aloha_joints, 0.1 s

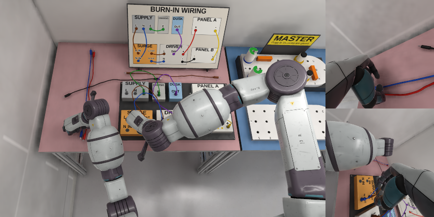R joints 109 18 -112 117 43 -74 73, 591 106 183, 21 -28 -94, 83 55 2, 28, tips 21 34 153, 34 82 155, 9 82 154. L joints 38 7 0 86 -34 -109 75, 702 400 16, -2 1 -100, 2 -100 -1, 10, tips 24 -37 133, 26 -79 135, 9 -54 93. Torso joints 553. Base. Camera 216 198 1201, 38 -18 -91, -28 -96 7
[0.659, 0.123, 0.003, 1.504, -0.587, -1.907, 1.303, 0.08, 0.024, -0.037, 0.133, 0.026, -0.079, 0.135, 0.009, -0.054, 0.093, 1.896, 0.314, -1.952, 2.043, 0.756, -1.292, 1.267, 0.24, 0.021, 0.034, 0.153, 0.034, 0.082, 0.155, 0.009, 0.082, 0.154, 0.553, 0.000, 0.000, 0.000]

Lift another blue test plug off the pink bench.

[0.654, 0.117, 0.003, 1.494, -0.587, -1.889, 1.318, 0.08, 0.024, -0.037, 0.134, 0.026, -0.079, 0.135, 0.009, -0.054, 0.093, 1.974, 0.271, -1.955, 2.024, 0.826, -1.388, 1.214, 0.28, 0.022, 0.031, 0.153, 0.034, 0.084, 0.155, 0.009, 0.085, 0.155, 0.552, 0.000, 0.000, 0.000]
